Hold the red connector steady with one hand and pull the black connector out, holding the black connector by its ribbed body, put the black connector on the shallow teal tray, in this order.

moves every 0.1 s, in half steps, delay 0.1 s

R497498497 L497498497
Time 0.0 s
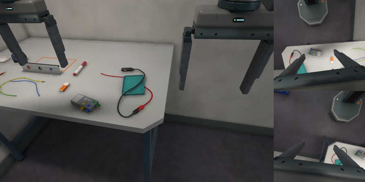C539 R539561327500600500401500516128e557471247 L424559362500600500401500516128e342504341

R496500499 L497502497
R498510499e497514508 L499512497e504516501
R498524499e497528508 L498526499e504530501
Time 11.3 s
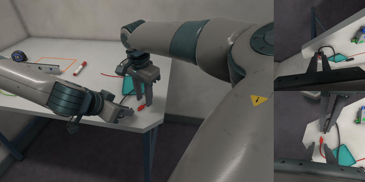C539 R502606368507599507430500571040e538525289 L486609359546572552424500565016e375538338

R596432493 L503444571500456500500
R604438492 L504450584500456500500
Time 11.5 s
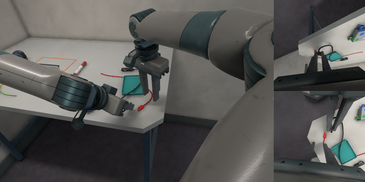C539 R509599368507599508430500571040e540524286 L486605363539572557417501555016e378536336

R611444492 L504458591502456501500
R613450491 L505472595503456499500
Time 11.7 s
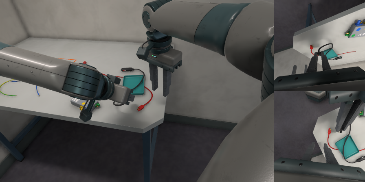C539 R518594368507599508430499571040e543523282 L487600371530573562410500544016e383534334

R615454492 L507484596503458499500e577520474
R610460490 L507496594503456499500
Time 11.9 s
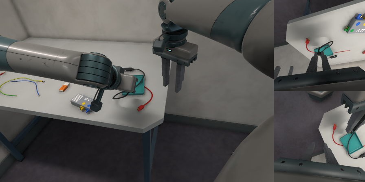C539 R528589367507599508430499571040e545522279 L487598379522573565405500531016e388535332

R601466491e514512490 L506502591503456499500
R579474492 L504514580503458499500
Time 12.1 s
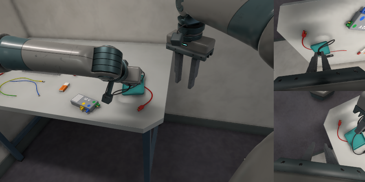C539 R538586367507600508430499571040e547522277 L488597388513573568402500518016e395537330

R555482494 L501522570503462499500
R531490496 L503522552504472499500e586574460
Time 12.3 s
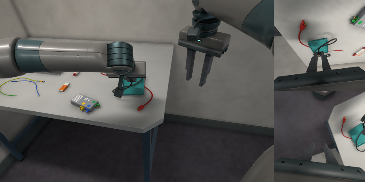C539 R547583366506600508430499571040e548523276 L488598395504573569400501505016e404541327

L499520534504478499500e561588471
L491518518502486501500e536578483
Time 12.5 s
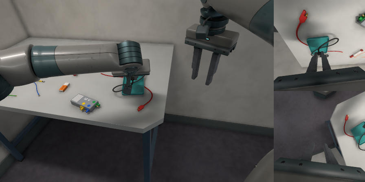C539 R550583366507600507430499571040e549524276 L489600401497573569400501495016e411546323

Le518552491
R496496499
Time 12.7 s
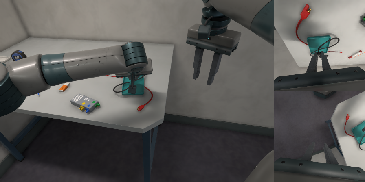C539 R551583366507599507430500571040e549524276 L489602403493572569401501490016e415553322

hold
hold
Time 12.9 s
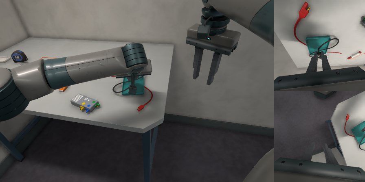C539 R551583366507599507430500571040e549524276 L488603404492572569401501488016e415555322

hold
hold
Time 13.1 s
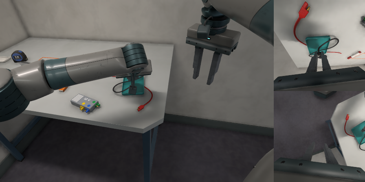C539 R551582366507599507430500571040e549524276 L488603403492572569401500488016e415555322

L499502496500502500500
L501508492500504500500
L502518488500506500500
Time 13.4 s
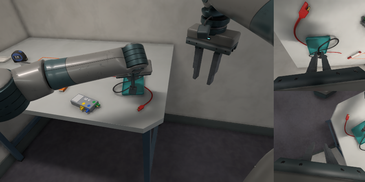C539 R551582366507599507430500571040e549524276 L488603403492572569401500489016e415556322

L503524484500508500500
L501528485500510500500
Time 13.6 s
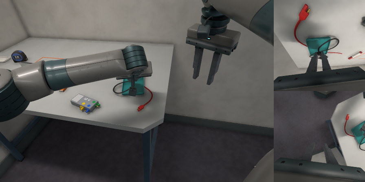C539 R551582366507599507430500571040e549524276 L489604403493572569400500490016e414556323

L500526487
L499522491501506498500
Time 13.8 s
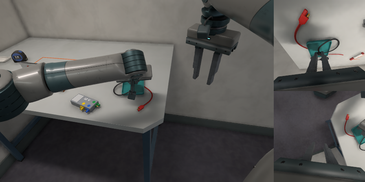C539 R551582366507599507430500571040e549524276 L489607401495572569400500493016e412558324

L498516493
L497508497498502499500
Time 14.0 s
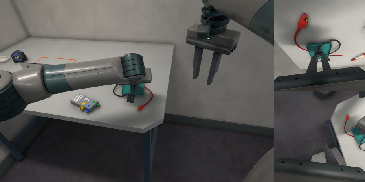C539 R551582366507599507430500571040e549524276 L489609401497572569400500495016e411559325

hold
L499498497
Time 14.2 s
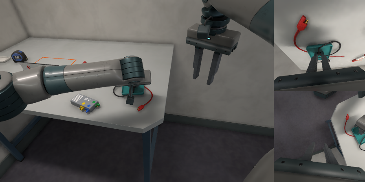C539 R551582366507599507430500571040e549524276 L489611401498572569400501496016e410560326

hold
hold
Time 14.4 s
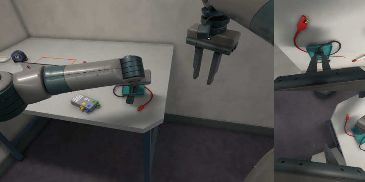C539 R551582366507599507430500571040e549524276 L489611401497573569400500496016e410560326

hold
hold
hold
L497498497
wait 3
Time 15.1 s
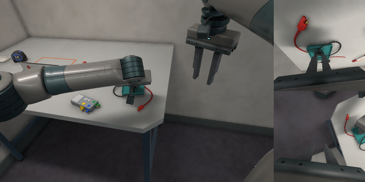C539 R551582366507599507430500571040e549524276 L490611400497572569400500496016e410560326

L496496499502500501522
hold
hold
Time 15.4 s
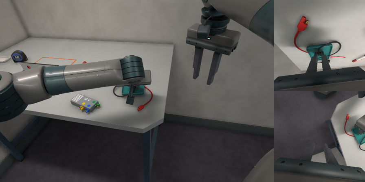C539 R551582366507599507430500571040e549524276 L489611400497572569400500496027e410560326

L497498497
L498494495
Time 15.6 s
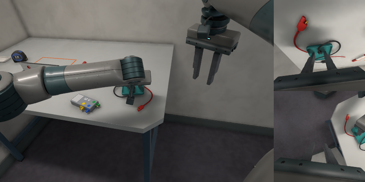C539 R551582366507599507430500571040e549524276 L489611400497572569400500496038e410560326

L496488492
L496472486
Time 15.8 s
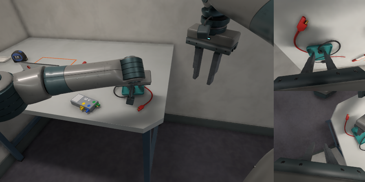C539 R551582366507599507430500571040e549524276 L489611400497572569400500496038e410560326

L497454480
L498436470
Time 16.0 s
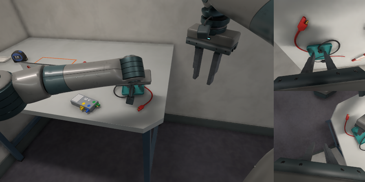C539 R551582366507599507430500571040e549524276 L489609400497572569400500496038e410559326

L498420463
L499414461e501448492
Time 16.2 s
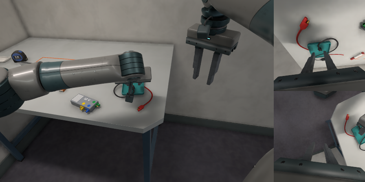C539 R551582366507599507430500571040e549524276 L489604397497572569400500496038e409556326

L497420465
L497436471
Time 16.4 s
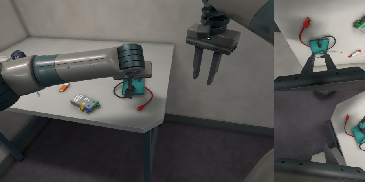C539 R551582366507599507430500571040e549524276 L490597394497572570400500496038e408551326

L497456478
L496474488
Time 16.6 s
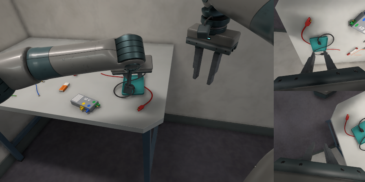C539 R551582366507599507430500571040e549524276 L490591391497572570400500496038e408547325

L496486494
L497494497
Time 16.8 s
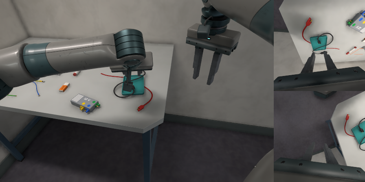C539 R551582366507599507430500571040e549524276 L490588390497572569400500496038e408545325

hold
hold
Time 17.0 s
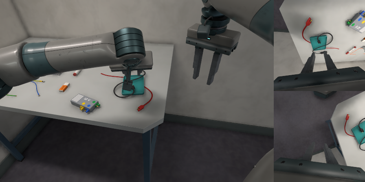C539 R551582366507599507430500571040e549524276 L490588390497572569400500496038e408545325

hold
hold
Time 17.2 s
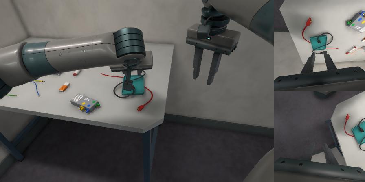C539 R551582366507599507430500571040e549524276 L490588390497572569400500496038e408545325

hold
hold
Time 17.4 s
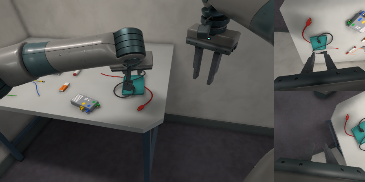C539 R551582366507599507430500571040e549524276 L490588390497572569400500496038e408545325

hold
hold
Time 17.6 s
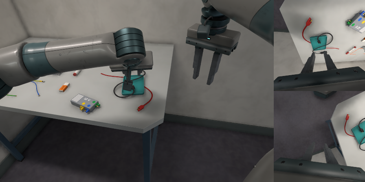C539 R551582366507599507430500571040e549524276 L490588390497572569400500496038e408545325

done
